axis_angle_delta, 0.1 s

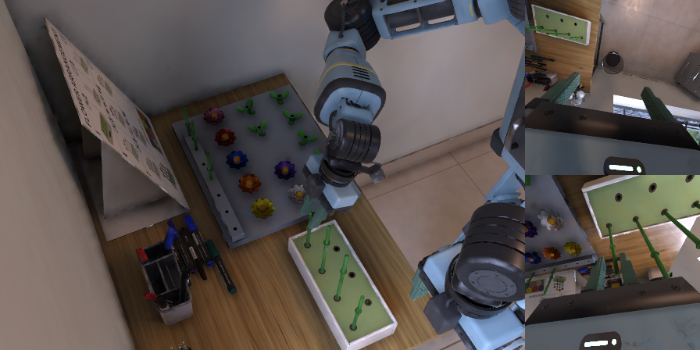R 476 -166 170, 34 0 -94, 0 100 0, 26. L 501 208 466, 0 0 -100, 0 100 0, 110. Base. Camera 812 362 1178, -24 -53 -81, -91 41 -1

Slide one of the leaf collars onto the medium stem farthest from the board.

right position: -1.1 0.1 1.0; rotation: -0.50 0.67 -0.54 0.1
base: 0.0 0.0 0.0
